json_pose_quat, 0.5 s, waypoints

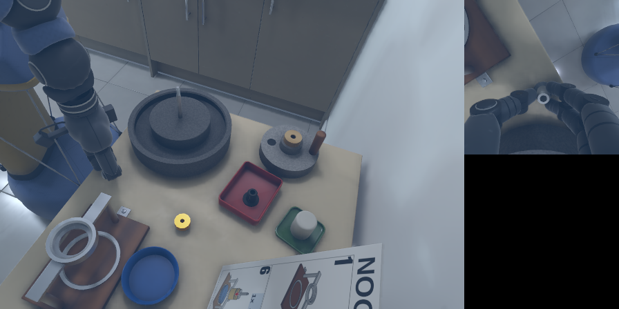R 459 -503 31, -1 0 -100, -57 82 0, 12, tips 0 -19 177, 15 16 178, -15 16 178. Camera 678 -870 577, 7 60 -80, 100 -2 8
{"arm": {"position": [0.459, -0.503, 0.031], "rotation": [0.003, 0.300, -0.954, -0.001], "gripper": 0.012, "thumb": [0.000, -0.019, 0.177], "index": [0.015, 0.016, 0.178], "middle": [-0.015, 0.016, 0.178]}}

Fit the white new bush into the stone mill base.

{"arm": {"position": [0.459, -0.503, 0.048], "gripper": 0.000, "thumb": [0.000, -0.013, 0.175], "index": [0.015, 0.013, 0.177], "middle": [-0.015, 0.013, 0.177]}}
